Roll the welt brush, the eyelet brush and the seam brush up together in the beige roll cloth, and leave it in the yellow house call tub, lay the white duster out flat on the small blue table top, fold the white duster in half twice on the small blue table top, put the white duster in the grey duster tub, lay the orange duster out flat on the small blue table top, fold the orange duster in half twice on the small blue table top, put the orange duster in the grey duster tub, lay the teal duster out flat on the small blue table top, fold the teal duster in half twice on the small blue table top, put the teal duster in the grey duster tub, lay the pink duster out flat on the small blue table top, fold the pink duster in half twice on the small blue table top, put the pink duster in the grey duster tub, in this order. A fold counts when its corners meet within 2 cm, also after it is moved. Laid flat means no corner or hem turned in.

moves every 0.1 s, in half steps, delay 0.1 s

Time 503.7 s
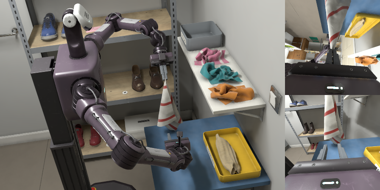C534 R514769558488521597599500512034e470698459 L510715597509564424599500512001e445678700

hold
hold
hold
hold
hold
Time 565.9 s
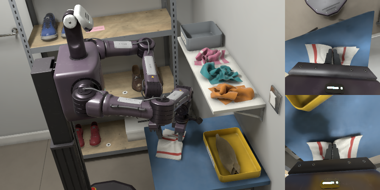C534 R523790569492600503472500404002e501692506 L499789577515599495528500596004e487696649

hold
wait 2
R498498500 L496498500
R498490500500502500500 L496490500
R498478498 L498478502500502500500
R498462498500504500500e502474498 L498464504500504500500
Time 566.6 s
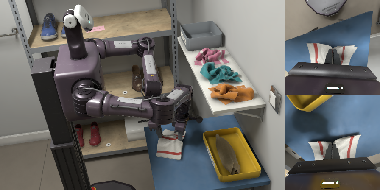C534 R523787569491600503471500404002e501691505 L499787577515599495529500596004e487694649

R498450500500506500500e504456500 L498452504502504500500
R498442500500506500500e500442500 L498442502502506500500e504454504
R498438498500506500500e498442500 L496440504500506500500e500438502
R498438496500506500500e496448498 L496442504500506500500e497442506
R498444496498506500500e494454499 L498448504e500452504
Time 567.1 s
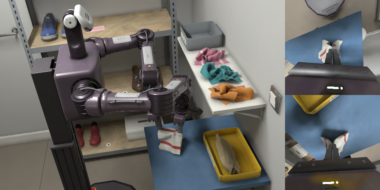C534 R523772569491600504466500406002e501676503 L499772577515599495534500594004e487681650

R498458498498506500500e496468502 L498460502500504502500e498460502
R500472500 L498472502e496466500
R500486500 L498486502
hold
hold
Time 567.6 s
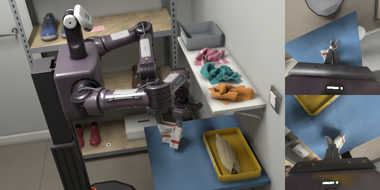C534 R523766569491600503464500407002e500672503 L499766578514599494536500593004e486674651

L496500502
hold
hold
hold
hold
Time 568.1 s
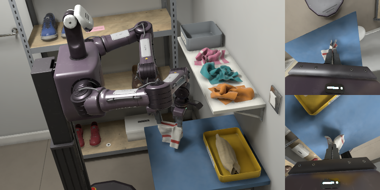C534 R523766569491600503464500407002e500672503 L499765578514599494535500593004e486674651

hold
hold
hold
hold
hold
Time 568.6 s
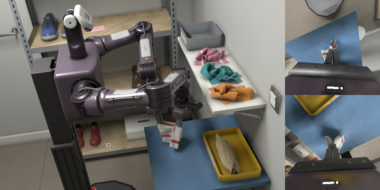C534 R523766569491600503464500407002e500672503 L499765578514599494535500593004e486674651

hold
hold
hold
hold
hold
hold
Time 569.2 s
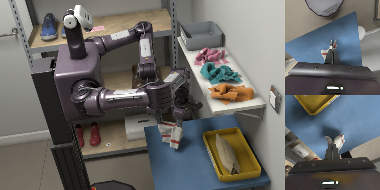C534 R523766569491600503464500407002e500672503 L499766578514599494535500593004e486674651

hold
R492498497500506500500 L494500503500506500500
R486498496500512500500 L489500507500510502500
R474498495498518502500e498492498 L481498510498516504500
R465496492495524505500e496480498 L475496511496524504500
R457494491495528505500 L470496517494530503500
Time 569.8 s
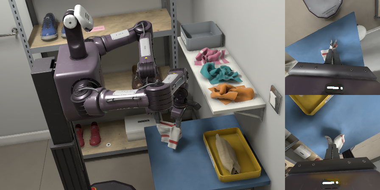C534 R519766568490599503454498411002e499670501 L497765579512599491545502589004e485674655

R451496490495532507500 L470496519493534505500
R449496490495534507500e495498487 L468498516495534507500
R447498490495536507500e493488487 L466498514495534507500
R447496490495536507500e495498489 L466496512495534505500
R445496491495534509500e496506481 L466496512495534505500
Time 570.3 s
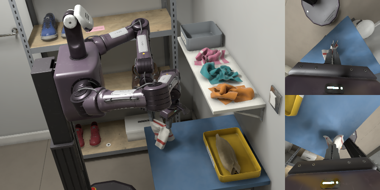C534 R507765565485599503430491430002e497669496 L488765583503599483570510570004e481674665

R443498491495534509500 L465498510495532507500
R440500493495532507500 L465500510495532507500
R436500492497534508500 L463500508497532508500
R432500492497534508500 L461500505497534508500
R430502492497534508500 L461500503497534508500e500494502
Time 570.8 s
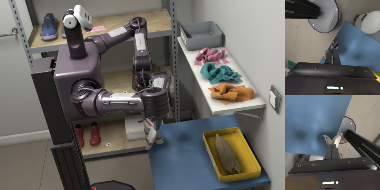C534 R491764563479598505412483455002e496673490 L479764586490598480588518545004e479675669

R430502494497534510500 L461500505497534508500
R432502494497534510500 L461500505499532508500
R438500495497530508500 L463500504499528508500
R450500496497522508500 L471500503499522506500
R464504498499516506500 L479504504499516506500
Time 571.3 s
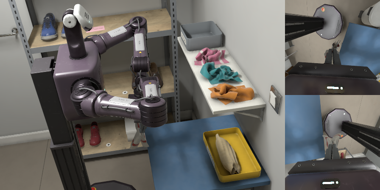C534 R474765562474596510404476484002e494677484 L469765587478596483595525517004e479674668

R480516498499508506500 L488516503499508506500
R492528499e503512508 L494528501500502504500
R496548500500500504500e507518509 L496548502500500504500
R498562500 L498562504
R500562500500500502500 L498562502500500502500
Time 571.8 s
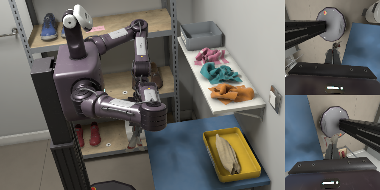C534 R470773562470595511405471489002e494683485 L467773587472595483595530511004e481681666

R502556498498500504500e505540511 L502556502500500504500e509528489
R514546500497500506500e505534513 L516546504499500506500
R532538504499500508500 L530536506499500508500
R546530505499498508500 L543532507499498508500
R554526504499498506500 L553528508499498506500
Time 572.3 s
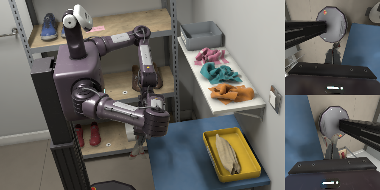C534 R475787562464593510407465490002e496691489 L471786587467593483593535510004e482687663

R556522505 L555520509
R554516504 L553516508
R554512506 L553514508
R556512507 L555512509
R556510505 L555510509
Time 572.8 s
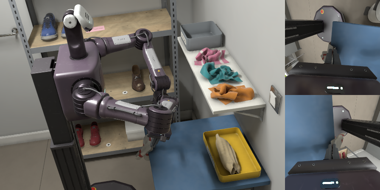C534 R491792564462592510408463489002e498692495 L487792589465592482592537511004e484689659

R554508504 L554508506e514496469
R550506504 L549506508
R546504505498500496500e508492531 L545504507500500496500
R544502505499502492500 L543504507501500492500
R546502505501500488500 L543502507503500488500
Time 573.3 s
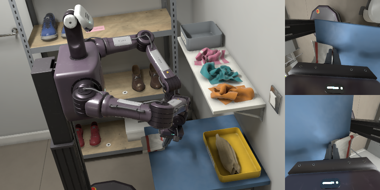C534 R505795566464593510407465489002e500691502 L502794591466592482593536511004e486688653

R542502503502500486500 L541502507504500486500
R538502502502500486500 L538502504502500486500
R528500503501500488500 L528502505501500488500
R518500502499500492500 L518500504501500492500
L508500503
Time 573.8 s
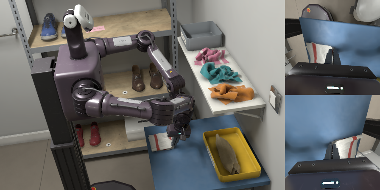C534 R515795567474596511404475489002e501691503 L512795592477596484596525511004e487688652

R500500498500500498500 L502498502
hold
hold
R490488499500502498500 L492488501500500496500
R484474500499502494500 L484476502501500492500
